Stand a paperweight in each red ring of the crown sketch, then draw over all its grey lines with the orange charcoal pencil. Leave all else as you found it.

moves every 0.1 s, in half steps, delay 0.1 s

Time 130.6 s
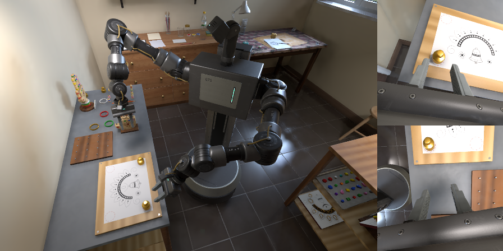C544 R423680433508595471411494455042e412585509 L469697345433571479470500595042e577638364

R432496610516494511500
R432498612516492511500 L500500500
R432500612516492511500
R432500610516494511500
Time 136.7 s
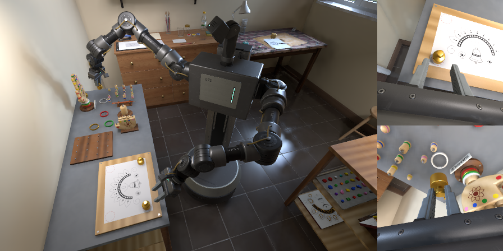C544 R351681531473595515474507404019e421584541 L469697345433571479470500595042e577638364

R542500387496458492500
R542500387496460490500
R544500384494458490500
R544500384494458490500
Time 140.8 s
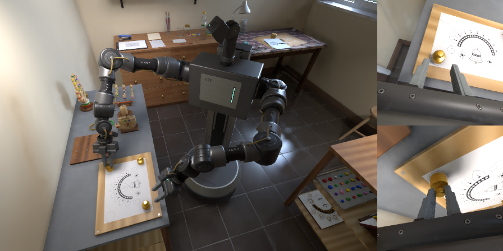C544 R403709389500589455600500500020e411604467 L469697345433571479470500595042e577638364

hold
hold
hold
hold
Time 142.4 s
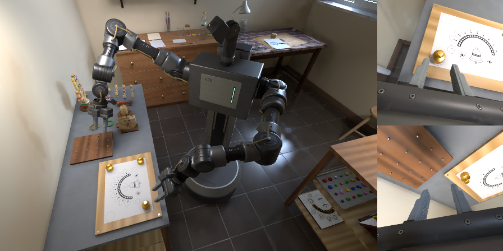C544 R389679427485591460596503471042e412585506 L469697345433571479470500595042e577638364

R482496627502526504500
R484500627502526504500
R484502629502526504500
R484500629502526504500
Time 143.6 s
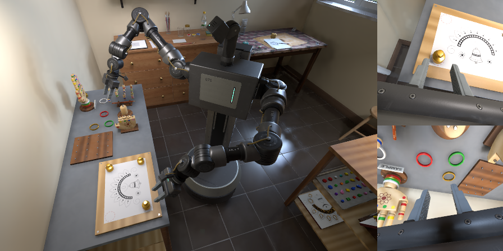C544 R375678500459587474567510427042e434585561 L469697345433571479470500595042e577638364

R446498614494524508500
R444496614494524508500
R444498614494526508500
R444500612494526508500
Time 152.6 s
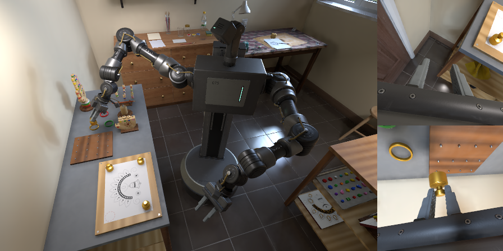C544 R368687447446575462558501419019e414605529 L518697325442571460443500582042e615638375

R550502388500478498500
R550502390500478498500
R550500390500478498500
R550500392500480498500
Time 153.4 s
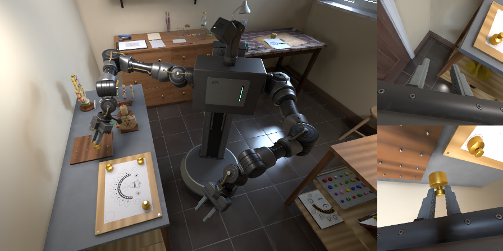C544 R387688404461577449579500439019e399625498 L517697324442571460443500582042e615638375

R550498390498480500500
R550498390496480500500
R550498390496480502500
R550496390496478502500
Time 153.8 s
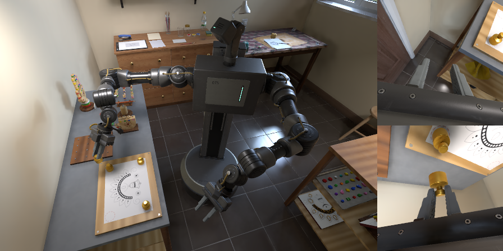C544 R396688385468576444586499449019e398638483 L517697325442571460443500582042e615638375

R550496390496478502500e521544399
R550498392496478500500e523526407
R550502392496480500500e527522409
R550508394496480502500e531526413
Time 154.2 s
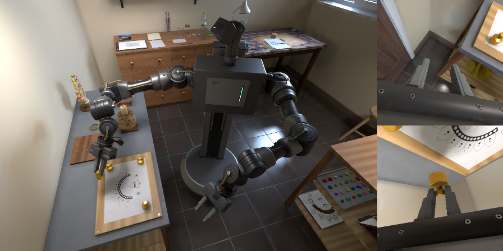C544 R407688360478575438593499464019e402649459 L518697325442571460443500582042e615638375

R548512394494480502500e533528421
R546518394492480502500e536530429
R547526398492480502500e538528433
R541540413494482504500
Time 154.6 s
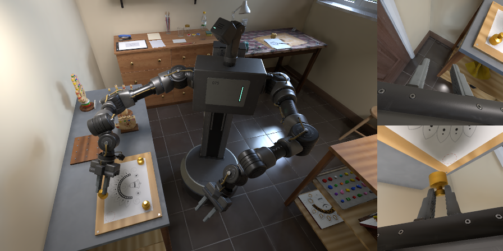C544 R416692339486573433598499478019e409655443 L518697325442571460443500582042e615638375

R534550431494486502500
R519554459496492502500
R507546484
R500526498
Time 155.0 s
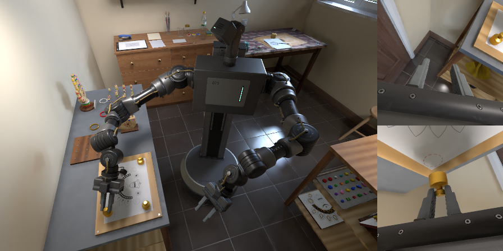C544 R421702329489571430599500485019e414661438 L518697324442571460443500582042e615638375

R498508502
hold
hold
R496512504
R494524506
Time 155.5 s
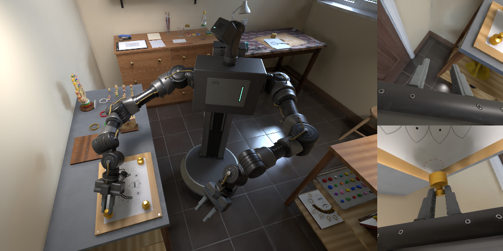C544 R421703329489571430599500484019e414661438 L518697324442571460443500582042e615638375

R494528506
R498520502
R500514502
R502506500500500500523
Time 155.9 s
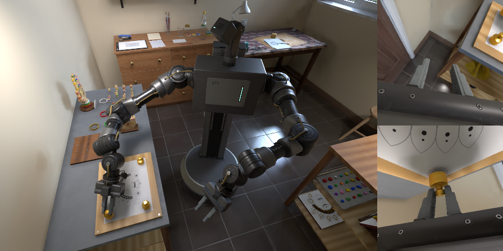C544 R420709330489571430599500484019e414663439 L517697325442571460443500582042e615638375

hold
hold
hold
hold
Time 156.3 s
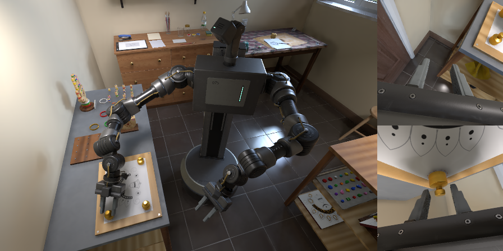C544 R420709330489571430599500484042e414664439 L518697325442571460443500582042e615638375

hold
R500496500 L500496500
R500484500e498486502 L500484500e500484500
R500468500e498470502 L500466500e500468500
R500450502e498456502 L500450502e500454500
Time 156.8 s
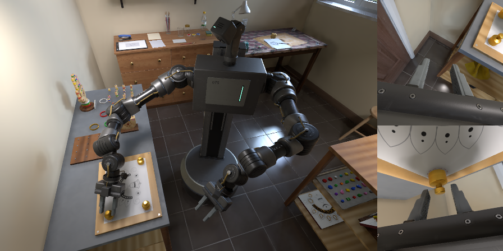C544 R420706330489571430599500484042e414661439 L517694324442571460443500582042e615635375

R502446502e500452500 L502446502e500450500
R502448500e500452500 L502448500e500452500
R502454500e500454500 L500452500e500454500
R500456500e500454502 L500456500e500456500
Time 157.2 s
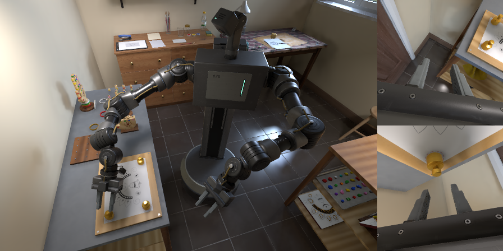C544 R420696330489571430599500484042e414651439 L518684325442571460443500582042e615626375

R500454500e500452502 L500454500e500454500
R500454500e500454502 L500456502e500454500
R500464500e500458502 L500464500e500460500
R500480500e500474502 L500480500e500476500
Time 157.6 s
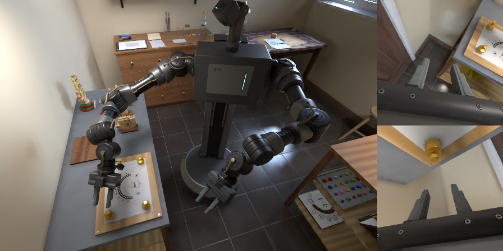C544 R420687330489571430599500484042e414642439 L518675325442571460443500582042e615617375

hold
hold
hold
hold
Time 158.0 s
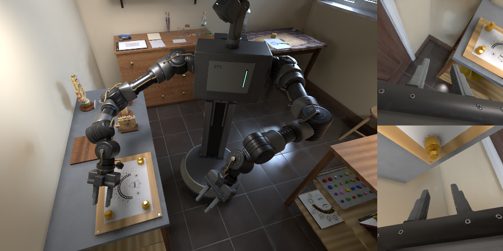C544 R420687330489571430599500484042e414641439 L517675324442571460443500582042e615616375

hold
R500490512500504494500 L488514504502498498500
R499484522502510488500 L474532507504498496500
R495474536501518480500 L452556512506496492500
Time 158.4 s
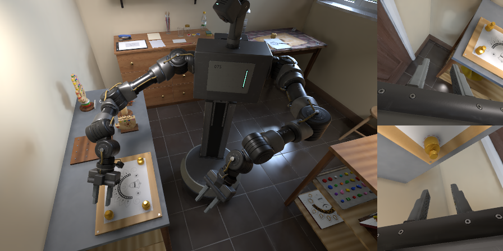C544 R420685332489571431598496481042e413641441 L515678325443572460442499582042e612617375

R494466548503522474503 L438570512508496490500
R494460556503526470500 L433580516508494488500
R496460560503528468504 L434576514508494488500
R496462560503528468500 L448562514506496490500
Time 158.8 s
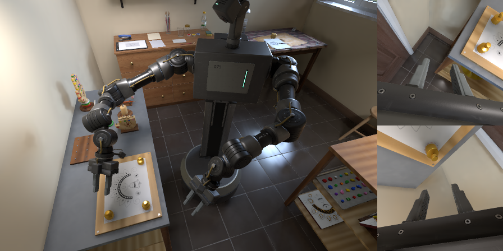C544 R419679340492574433593481467046e410638445 L504690327449577462440500580042e598622378

R494464562503528468500 L464540509504496494500
R496468562505526468500 L484520505
R498470564505528466500 L496506500
R496474564505528468500
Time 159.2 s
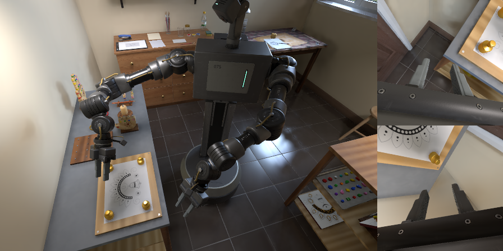C544 R418672354496577436576461449046e405633455 L498698329453580463438500579042e583626384

R494476566505530470504
R494482568507530472500e480464551
R494486568509532472505e480458553
R494490568509532472500
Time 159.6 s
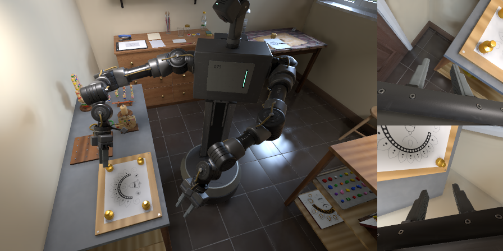C544 R417668366499579439558451435051e402629462 L498698329453580463438500579042e583626384

R494492570509532472500
R494494572509530474500
R492498574509532474500
R494500574509532474500
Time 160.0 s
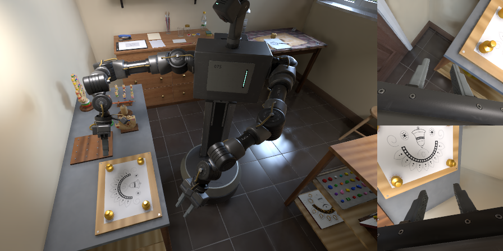C544 R415667380501583444533447422051e399622474 L498698329453580463438500579042e583626384

R494500574509532472503
R494498572507530472500
R494500572507530474500
R494500574509532474500
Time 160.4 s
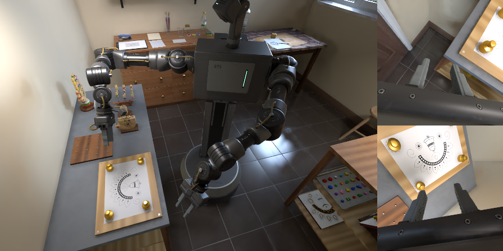C544 R414667394505585448505448415054e398612488 L498698329453580463438500579042e583626384

R494500574509532472500
R494500572509532472500
R494500572509530474504
R494500572509530474500
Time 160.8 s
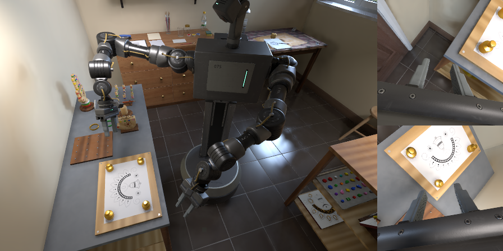C544 R413667408509587451476455414054e400598501 L498698329453580463438500579042e583626384

R494500572507532474505
R494500574507532474500
R494498574507532474500
R496498572509532472500e528476557
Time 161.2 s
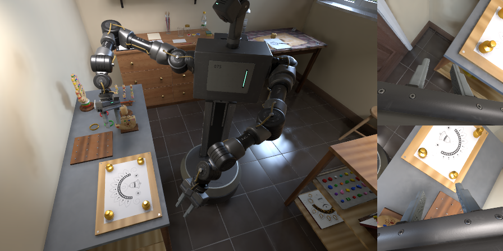C544 R412667423515587453451465420059e405588513 L498698329453580463438500579042e583626384

R494498572509532474500
R494500572511530476500
R494500572515532479500
R494500570517532481500
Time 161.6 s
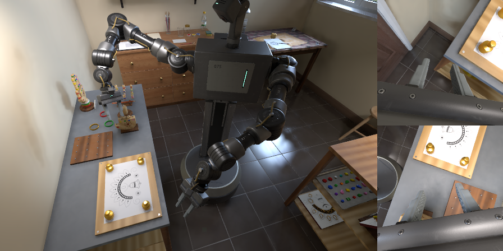C544 R411667439520588456428483433059e413582526 L498698329453580463438500579042e583626384

R492500570517532481500
R492502572517532481500
R492502572517532481500
R494500570515532481500
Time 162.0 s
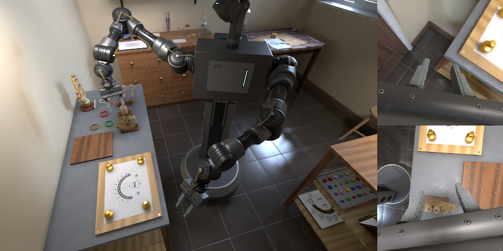C544 R409668453522590462413500450059e418578533 L498698329453580463438500579042e583626384

R494500570515532481500
R496500570515532481500
R494500570517532481500
R494500570517532481500
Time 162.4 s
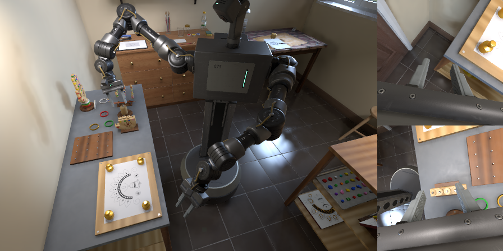C544 R408668467526590466406516471059e423574538 L498698329453580463438500579042e583626384

R494500570517532481500
R494500570515532481500
R494498570515532481500
R496500568515530481500
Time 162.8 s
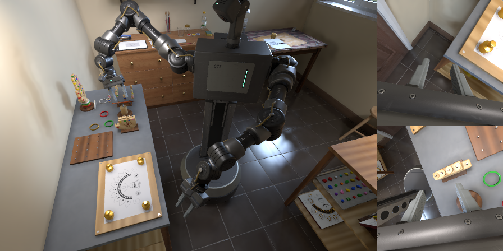C544 R407668481530590469405530495059e428572541 L498698329453580463438500579042e583626384

R496500568517532481500
R494502566517532483500
R494504564517532483500
R496508564515530481500
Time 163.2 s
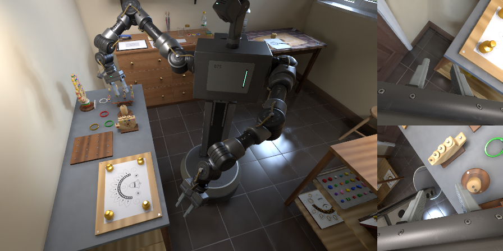C544 R406668492534590472410540516059e430571543 L498698329453580463438500579042e583626384

R496510562515530481500
R496514560515530483500
R496518558515530483500
R498520554518528485500
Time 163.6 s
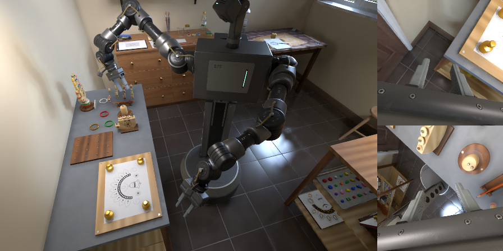C544 R405670504539588474421547539059e430571543 L498698329453580463438500579042e583626384

R496522550518526487500
R498522546520526489500
R497526544518524489500 L500500500
R497528542518524489500
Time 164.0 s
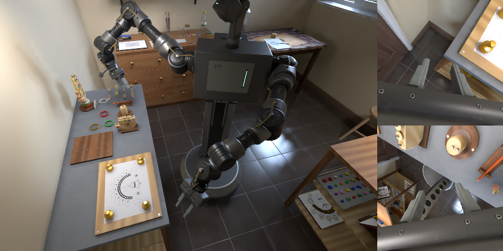C544 R405674514543587476434548558059e428573543 L498698329453580463438500579042e583626384

R495530542518524489500
R495530540518524489500
R497532538518522491500
R499532536518522491500
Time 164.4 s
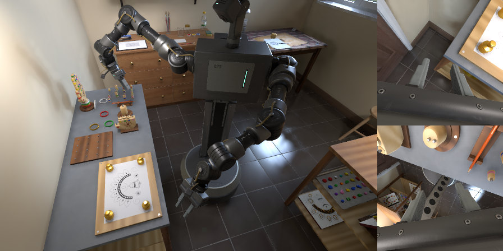C544 R404681523546587480450544575059e424579542 L498698329453580463438500579042e583626384

R499532534518522491500
R497532534516522491500
R497534534516520491500
R497534532516520491500
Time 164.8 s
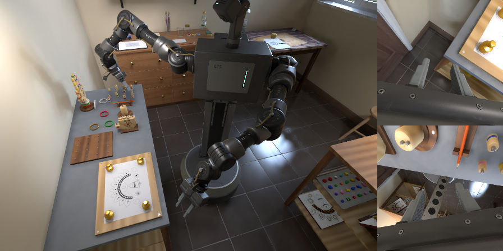C544 R403687529548586482463539585059e422583541 L498698329453580463438500579042e583626384

R499532532516520491500
R499528530514518492500
R499526528514516494500
R499522520510514496500
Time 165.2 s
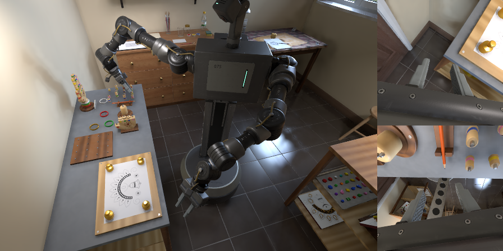C544 R403694536551584484478531593059e417591539 L498698329453580463438500579042e583626384

R498516514508510496500
hold
hold
hold
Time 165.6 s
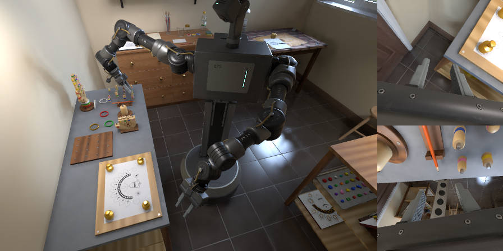C544 R403696538552584485483528594059e416593538 L498698329453580463438500579042e583626384

hold
hold
R502504494500500500461
R502510488502500500500
R501524484
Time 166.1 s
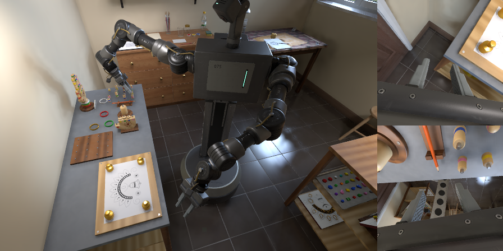C544 R403696538552584485483528594059e416593538 L498698329453580463438500579042e583626384

R499536484504500502500
R500546486
R500548490
R502548494
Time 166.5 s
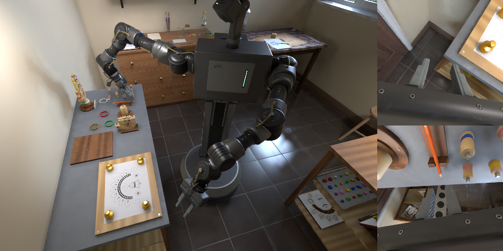C544 R403704534552585487483526595020e414600537 L498698329453580463438500579042e583626384

R502542496
R504536494
R504530494
R506524494
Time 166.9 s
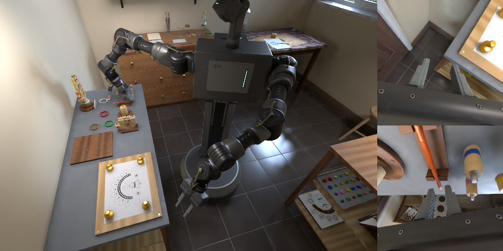C544 R403711533552585486483526595020e413604537 L498698329453580463438500579042e583626384

R504520496
hold
R502504500
hold
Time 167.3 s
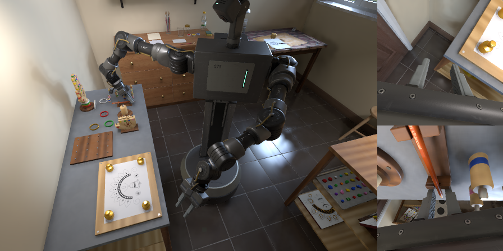C544 R404715532552585487482526595020e413608537 L498698329453580463438500579042e583626384

hold
hold
R500500500500500500480
hold
hold
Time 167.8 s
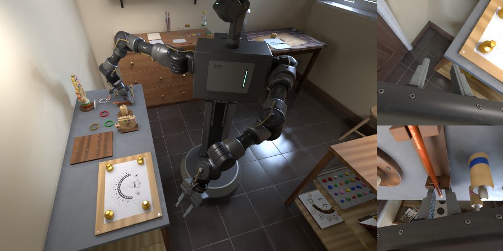C544 R404715532551585487483526595015e413608537 L498698329453580463438500579042e583626384

hold
hold
hold
R500488500
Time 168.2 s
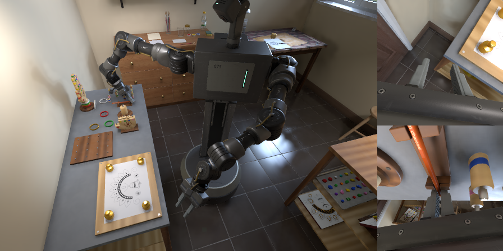C544 R404715532551585487483526595006e413608537 L498698329453580463438500579042e583626384

R500470500
R502450498
R504438490
R507430476496498502500
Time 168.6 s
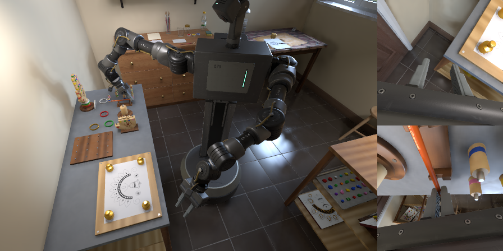C544 R404709532551585487482525595005e414603538 L498698329453580463438500579042e583626384

R509424456488494508500
R512422438482488515500
R515420421479486517500
R519424411479486517500
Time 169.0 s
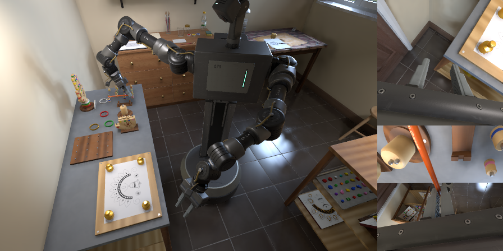C544 R405694522546587483475531592005e420591543 L498698329453580463438500579042e583626384

R519432403479484519500
R519444397479484519500
R518456391481484521500
R520468387481484521500e511516516
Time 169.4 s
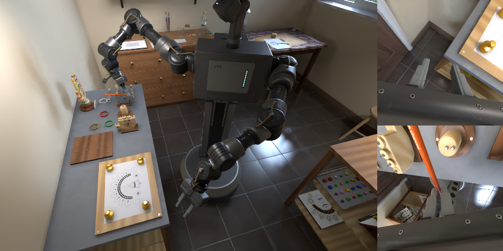C544 R409681503537590476461539584005e429584549 L498698329453580463438500579042e583626384

R522482383481484521500
R522492381481484521500
R522498381483484521500
R522498381483486521500
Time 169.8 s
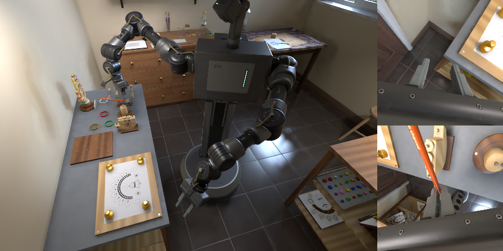C544 R414678477525591467444541572005e427589549 L498698329453580463438500579042e583626384

R522498381483486521500
R524498383483484521500e452536454
R524500381485484523500e444536440
R522498381487484522500e441534426
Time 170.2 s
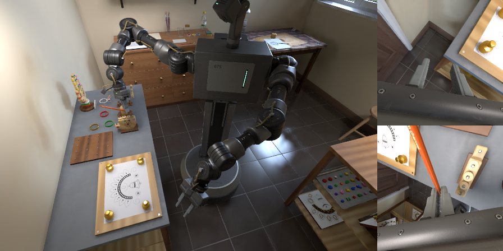C544 R418678457517590461433540562005e420594543 L498698329453580463438500579042e583626384

R522498381487486524500
R524498381487486524500
R524498383487486524500
R524504383487484524500
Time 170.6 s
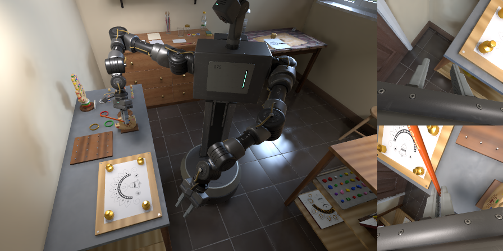C544 R422678433507589454421533552005e408600527 L498698329453580463438500579042e583626384

R522512385487484524500
R522524387487484524500
R520536391489486526500
R520548393489486528500
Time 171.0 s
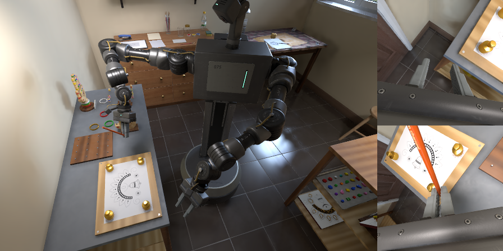C544 R427682408497584446410521539005e398610497 L498698329453580463438500579042e583626384

R519560401491486528500
R517568409491486528500e503550396
R515574417491486526500
R512574434493490522500
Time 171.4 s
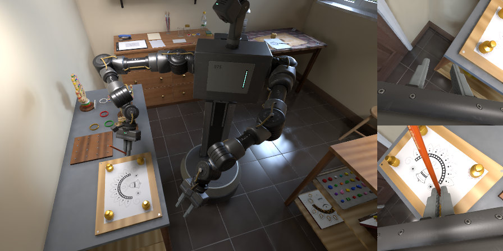C544 R430693391488580441405508530005e398618480 L498698329453580463438500579042e583626384

R507576456494494514500
R503566476496496508500
R500556490
R498538498
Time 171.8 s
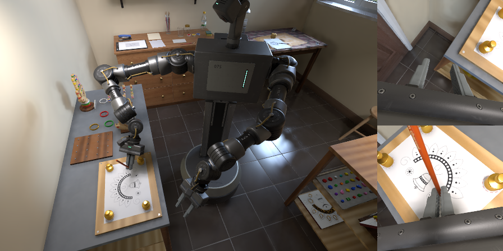C544 R432707382484577438403500526005e400627469 L498698329453580463438500579042e583626384

R498520502
R500506502
hold
hold
R494506504
